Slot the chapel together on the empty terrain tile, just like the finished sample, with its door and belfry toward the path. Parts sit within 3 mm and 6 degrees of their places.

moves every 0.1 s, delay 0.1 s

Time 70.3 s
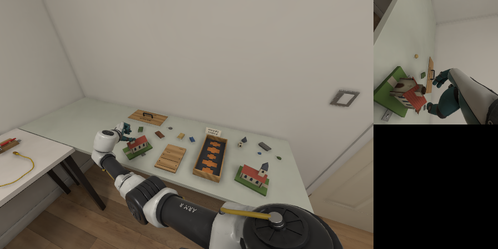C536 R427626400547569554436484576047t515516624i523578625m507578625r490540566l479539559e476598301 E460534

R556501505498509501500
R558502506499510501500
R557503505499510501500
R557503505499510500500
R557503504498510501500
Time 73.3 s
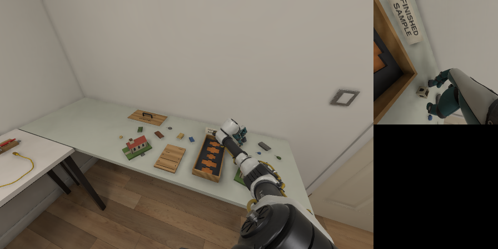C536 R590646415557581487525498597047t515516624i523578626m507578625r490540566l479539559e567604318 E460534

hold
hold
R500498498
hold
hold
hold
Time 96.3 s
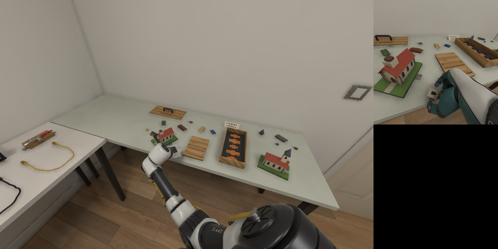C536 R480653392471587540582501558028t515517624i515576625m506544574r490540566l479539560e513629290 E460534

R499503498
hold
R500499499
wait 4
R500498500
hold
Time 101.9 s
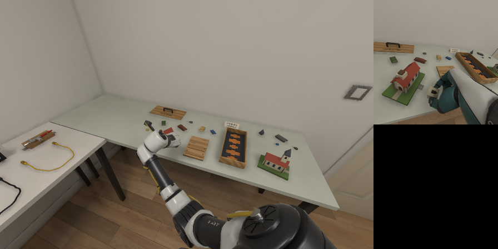C536 R479635395479591536575491566010t515529624i515563625m507545563r490542556l478542551e508624296 E460534

R493493508499489485500
R493493508499489485500
R493492508499489484500
R493493508499489484500
R493493508498488485500
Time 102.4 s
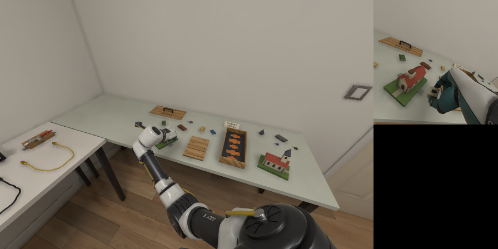C536 R476632399499595531555475580009t516530624i515564626m507545562r490543556l478542551e503620300 E460534

R493493507498488486500
R493493508499489485500
R493494507499489485500
R492493507498489485500
R493494507498489485500
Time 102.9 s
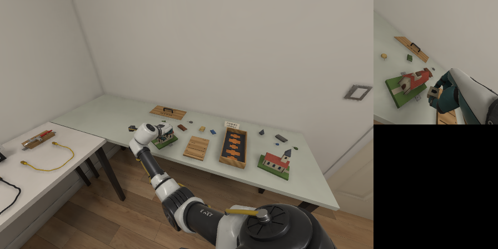C536 R473629404519594530529466589009t516530624i515564626m507545562r490543556l478542551e499616303 E460534

R493494508499488485500
R493494507499488485500t500511497i502486496
R493493507498489485500
R493494507498489485500
R493495507498488485500
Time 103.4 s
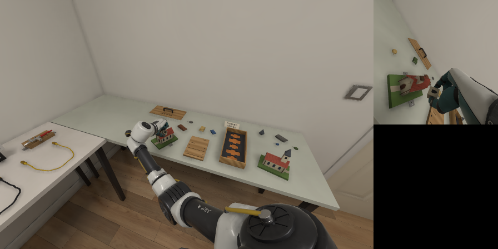C536 R470627408538587532501465594009t516530624i515564626m507545562r490543556l478542551e496612305 E460534

R493494507499488485500
R494494507499489485500
R494494506498489486500
R493494507498489485500
R493494507499488485500
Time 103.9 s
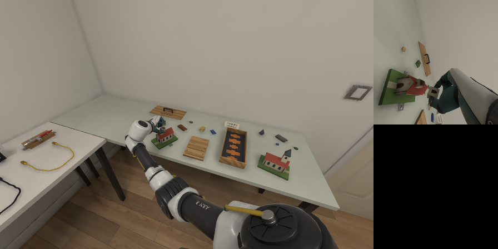C536 R468625413553576539473472592009t515530624i515564626m507545562r490543556l478542551e494609308 E460534

R494494507499488485500
R495494506498489485500
R494495506498489485500
R494496506498489486500
R494500506499489486500
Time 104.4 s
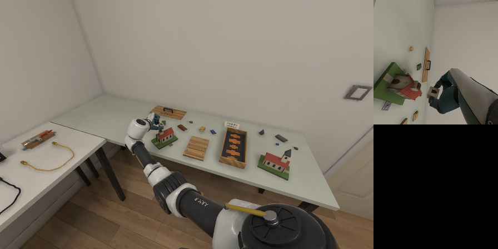C536 R465622418563561548448486585009t515530624i515564626m507545562r490543556l478542551e492606310 E460534

R495505506499490487500
R497510503499493491500
R499511501
R500509499500499499500
R500504498
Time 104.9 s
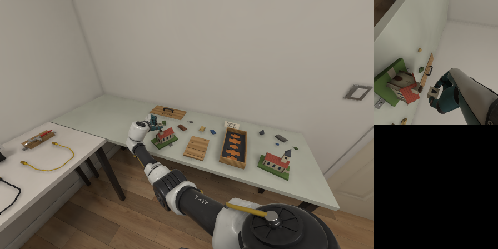C536 R463626421566550556436499577009t515530624i515564626m507545562r490543556l478542551e492605311 E460534

R500500498
R500499498
hold
hold
R500498499
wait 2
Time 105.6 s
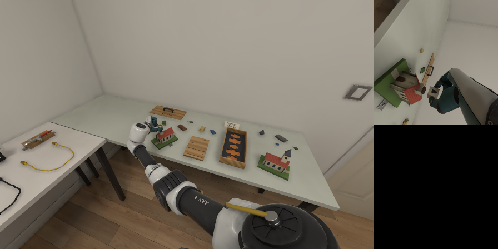C536 R463627421566550556436499576009t515530624i515564626m507545562r490543556l478542551e492605311 E460534

hold
R500502498500497500500
R501505498499495499500
R501506498
R500503499
R500503498
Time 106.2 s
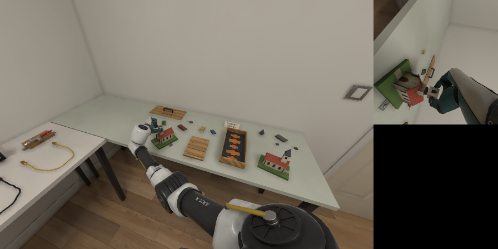C536 R463630421564550559432500574009t515530624i515564626m507545562r490543556l478542551e493607310 E460534

R500502498
R501503498
R500503499
hold
R499499499
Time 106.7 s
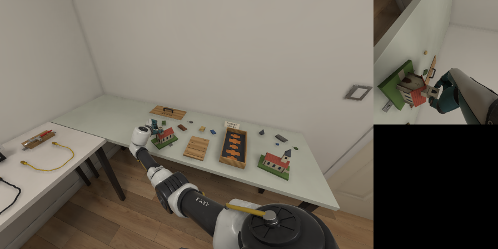C536 R463632421564550559432500574009t515530624i515564626m507545562r490543556l478542551e493607310 E460534

hold
R500499498
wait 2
Rt500509498i502490497
Rt500503499i501496499
Rt500499500i500501500
Rt500497500i499503500
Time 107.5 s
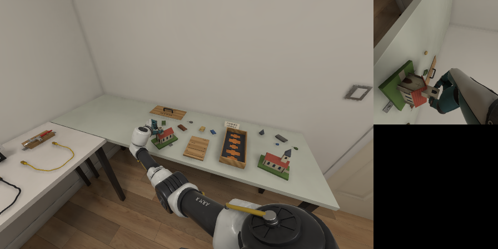C536 R463632421564550559432500574011t515529624i515564626m507545562r490543556l478542551e493607310 E460534

Rt501495500i500505500
Rt501494500i500506500m500499505r500499502l500499504
Rt500497500i500504500m500499506r500498506l500499503
Rm500500507r500499504l501498506
Rm500500506l501500503
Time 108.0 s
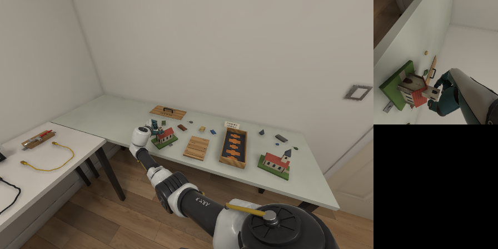C536 R463633421564550559432500574019t515523624i515571626m507544568r490541560l478540554e493607310 E460534

Rm499500505r500500502l500500503
Rl500500502
Rm500500502r500500502
Rr500500502
Rm500500501r500500502l501500501
Rr500500502
hold
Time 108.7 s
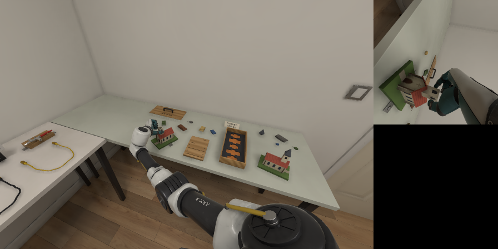C536 R463633421564550559432500574019t515523624i515571626m506543574r490541564l479540559e493607310 E460534

R500495499t500491500i500508499r500499501l500499501
R500490499r500499501
R500483498t500493500i500506500
R500478498
R500477498
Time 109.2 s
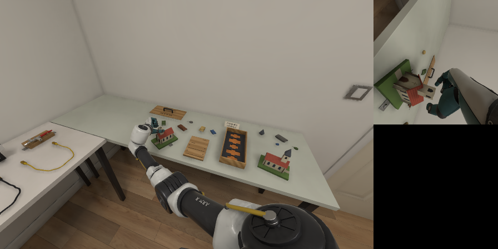C536 R463628421564550559432500574032t515515624i515579625m506544574r490540566l479539560e493607310 E460534

R500478499
R499484499
R499491499
R500496498
hold
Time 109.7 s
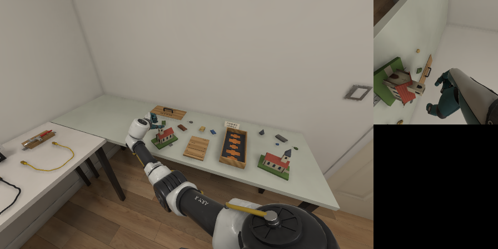C536 R463621421564550559432500574032t515514624i515579625m506544574r490540566l479539560e492605311 E460534

hold
R500499498
hold
hold
R500499498
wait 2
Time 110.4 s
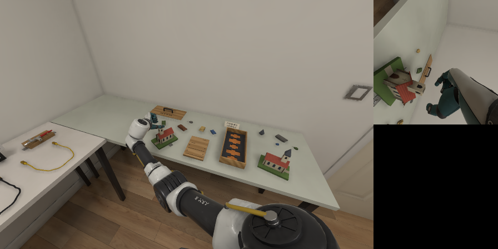C536 R463622420564550559432500574032t515514624i515579625m506544574r490540566l479539560e492606310 E460534

hold
B500497498
B502487493
B503474485
B505461478
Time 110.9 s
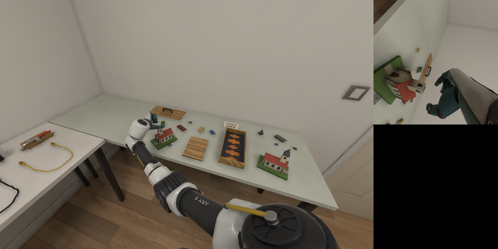C536 R463621421564549559432500574032t515514624i515579625m506544574r490540566l479539560e494606312 E460534

B505452473
B506448471
B506449471
R498496496 B505453473
B504463478
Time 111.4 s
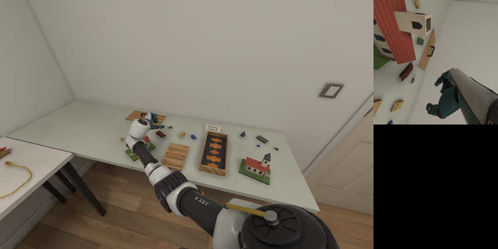C536 R463622420564550559432500574032t515514624i515579625m506544574r490540566l479539560e492606310 E460534

B503475485
B501488493
hold
hold
hold
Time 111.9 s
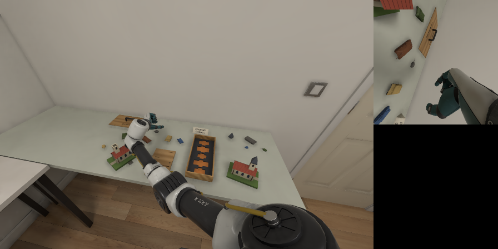C536 R462621419564550559432500573032t515514624i515579625m506544574r490540566l479539560e491606309 E460534

hold
hold
hold
hold
hold
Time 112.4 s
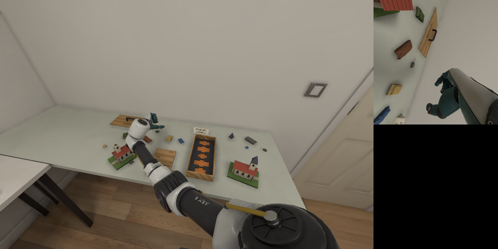C536 R463622420564550559432500574032t515514624i515579625m506544574r490540566l479539560e492606310 E460534

hold
hold
R511499500501503504500
R522501502501506509500
R532502503501509513500
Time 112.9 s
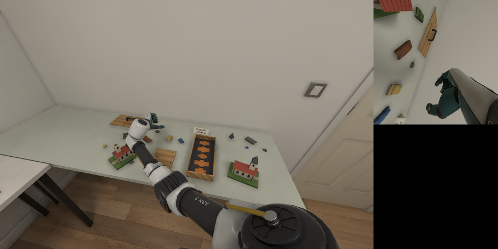C536 R464622421564551558433499574032t515514624i515579625m506544574r490540566l479539560e493606310 E460534

R536502504502511515500
R539502504502512515500
R539503504502512515500
R539503504502512516500
R539503504502512516500
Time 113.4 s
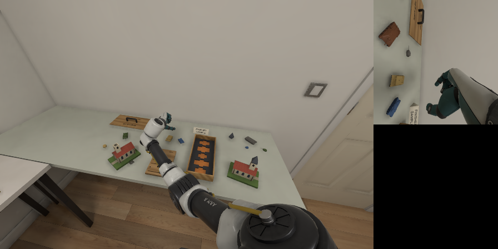C536 R482625423559565548451482585032t515514624i515579625m506544574r490540566l479539560e504612312 E460534

R539502504501511515500
R540502504501512515500
R539502504502512516500
R539504503502512516500
R540503503502511516500
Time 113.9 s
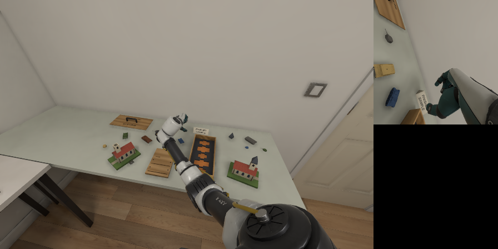C536 R502628425547580539477469592032t515514624i515579625m506544574r490540566l479539560e519615315 E460534

R540503503502512515500
R540503503501512515500
R540503504501512516500
R540503504502512516500
R540504503502512515500
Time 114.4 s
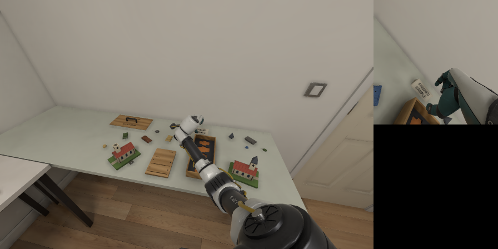C536 R522631428530590533507464593032t515514624i515579625m506544574r490540566l479539560e536615317 E460534

R540504503502511515500
R540503503502511516500
R540503503502512516500
R540503503502512515500
R540504503501512515500
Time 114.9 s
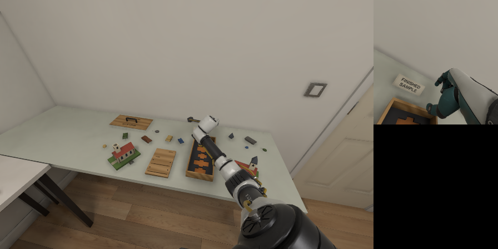C536 R542634430510594532536467587032t515514624i515579625m506544574r490540566l479539560e554611317 E460534

R540504503502511516500
R540504502502511516500
R541505502502512516500
R539504502502512515500
R540504502501512515500
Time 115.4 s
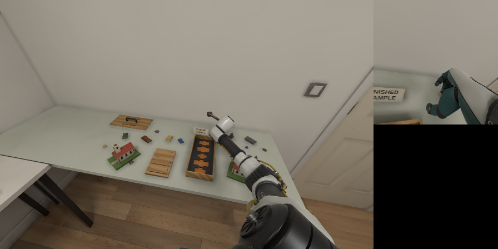C536 R562638432489593534561479576032t515514624i515579625m506544574r490540566l479539560e569603317 E460534

R539504502501511515500
R538505502502511515500
R528508501502508511500
R516509500501505506500
R506506499500502503500
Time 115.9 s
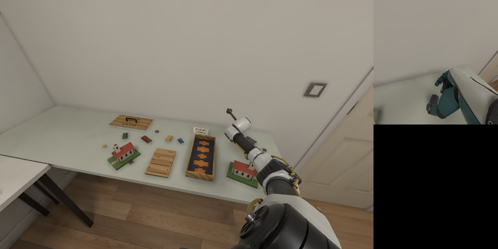C536 R580642435473587540578495563032t515514624i515579625m506544574r490540566l479539560e576597317 E460534

R502502498500501501500
R501499498
hold
hold
hold
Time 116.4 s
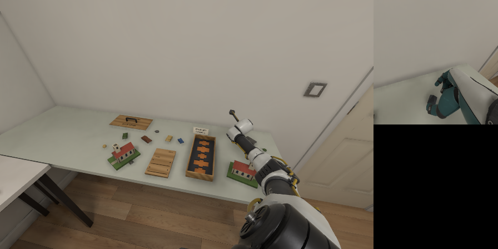C536 R582644435471587541579497561032t515514624i515579625m506544574r490540566l479539560e575597318 E460534

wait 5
R499497498
hold
hold
hold
R500502498t500506500i500495500
R500508498
R499515498500499500500i500495500
R499518498t500504500i500495500
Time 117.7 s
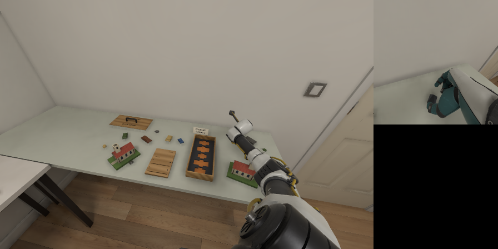C536 R582646435471587541579497561026t515518624i515576625m506544574r490540566l479539560e574598318 E460534

R499517498i500495500
R499514498t500503500i500495500
R500509498t500504500i500494500
R499505498t500504500i500494500
Rt500504500i500494500
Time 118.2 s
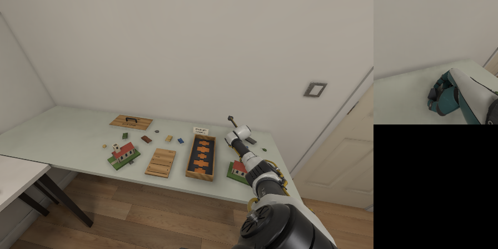C536 R582655435471587540579498562018t515523624i515569626m506543574r490540566l479539560e568601319 E460534

Rt500504500i500494500
Rt500501500i500498500
Rt500504499i500495498m500500499l500501499
R500498498t500508498i501491497m500500497r500500497l501500498
Rt501510498i502490497l501500497
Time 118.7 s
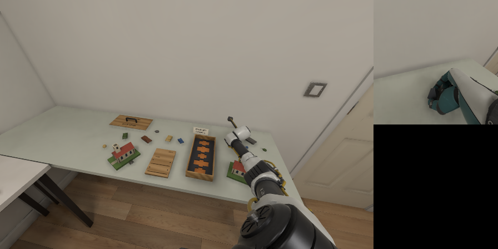C536 R582655435471587541579497562013t515526624i515563625m506544574r490540566l478539559e567601319 E460534

Rt501511497i502490497m500500497r500500497l501500497
Rm500500497r500500497
Rm500500497r500500497l501500497
R499493498t501510498m500500497r500500497
R499485498
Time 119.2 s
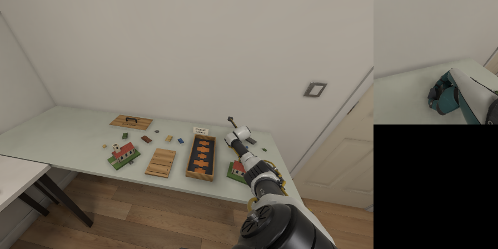C536 R582655435471587541579497562012t515527624i516563625m506544569r490540561l479539555e567601319 E460534

R499472497m500500497r500501497l500500498
R498461497
R487460494500496500500m500500497l500501498
R470466490500491500500
R456478485500486501500m500501498r499501499l500501499
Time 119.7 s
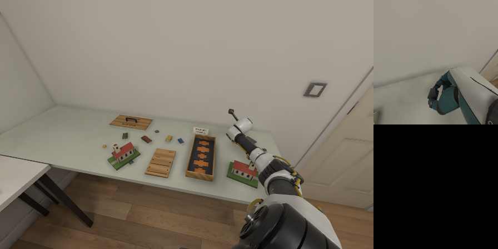C536 R578640434470587540577497564012t515526624i516563625m506544565r491541557l479540552e577596317 E460534

R449486484500484501500
R445491483500483500500
R445492484500483500500r500501499l500501499
R446493484500483501500
R445492483499483501500
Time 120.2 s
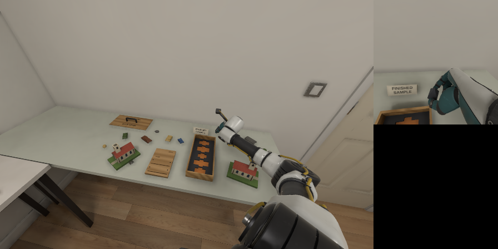C536 R552635426460587530556497583012t515526624i516563625m506545563r490542556l478541551e585592313 E460534

R446492483500483500500
R445492484500483500500
R445493484500483500500
R445492484500484500500
R445492484500484500500
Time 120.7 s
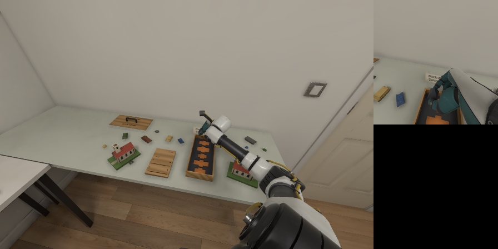C536 R523632417453587517529497596012t515526624i516563625m506545563r490542556l478541551e578600313 E460534

R445492484500483501500
R446492484500483501500
R446492484500483500500
R445492484500484500500
R444492484500484500500
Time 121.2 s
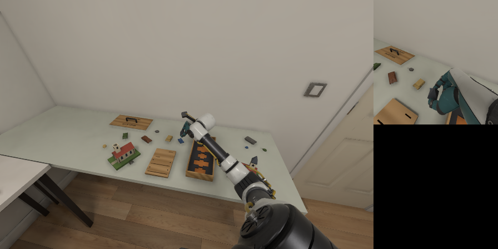C536 R495628409450587502499497600012t515526624i516563625m506545563r490542556l478541551e560611315 E460534

R445492484500484500500t502511498i501491498r500501500
R445492484500483500500
R446492484500483500500
R445492484500484500500
R445491483500484500500
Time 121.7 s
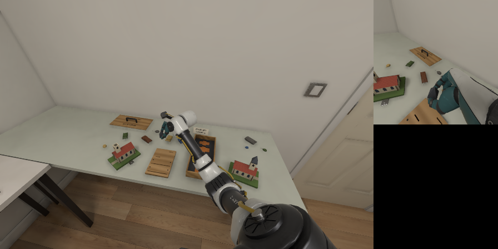C536 R467625400452587487470497595012t516527624i516564626m506545563r490543556l478541551e535615316 E460534

R445491483500483500500
R445492484500483500500
R445492484500484500500
R445492483500484500500
R445491483501484500500
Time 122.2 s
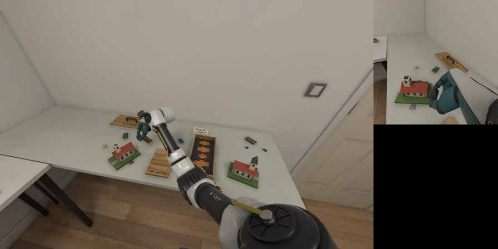C536 R438622392458587473443498582012t516527624i516564626m506545563r490543556l478541551e510609317 E460534

R447492484501485500500
R448492484500485501500
R458496487500488501500
R475502492501493500500
R488505495501497500500
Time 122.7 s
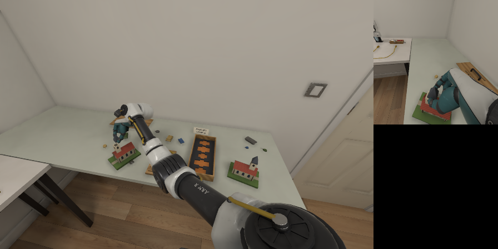C536 R414620384465586463424498565012t516527624i516564626m506545563r490543556l478541551e491594319 E460534

R496503498500499500500
R498501498
hold
hold
hold
hold
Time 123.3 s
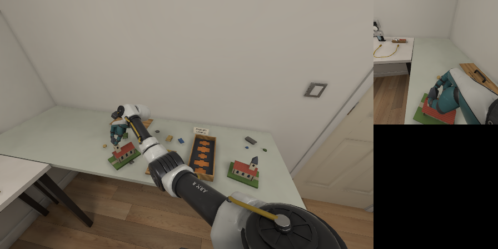C536 R412622384466586463423498564012t516527624i516564626m506545563r490543556l478541551e488592319 E460534

Rt500509498i501489497
hold
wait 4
R501499499
hold
R501498498
